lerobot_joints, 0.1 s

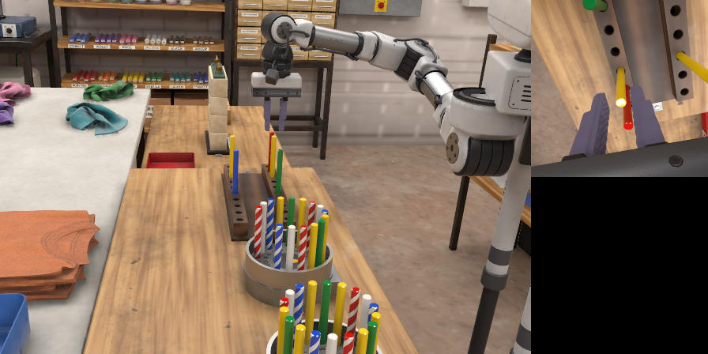R joints 75 105 -75 104 -71 101 -74, 673 -166 172, -1 0 -100, 96 28 -1, 22. Torso joints 575. Base. Camera 463 1104 555, 16 -91 -37, -98 -19 4
{"j1.pos": 75.4, "j2.pos": 105.1, "j3.pos": -74.6, "j4.pos": 104.2, "j5.pos": -71.3, "j6.pos": 101.1, "j7.pos": -73.6, "grip.pos": 20, "t1.pos": 575.4, "forward.pos": 0.0, "left.pos": 0.0, "turn_left.pos": 0.0}

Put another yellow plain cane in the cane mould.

{"j1.pos": 76.9, "j2.pos": 105.1, "j3.pos": -77.0, "j4.pos": 103.9, "j5.pos": -72.5, "j6.pos": 98.8, "j7.pos": -77.8, "grip.pos": 20, "t1.pos": 575.8, "forward.pos": 0.0, "left.pos": -0.1, "turn_left.pos": 0.0}
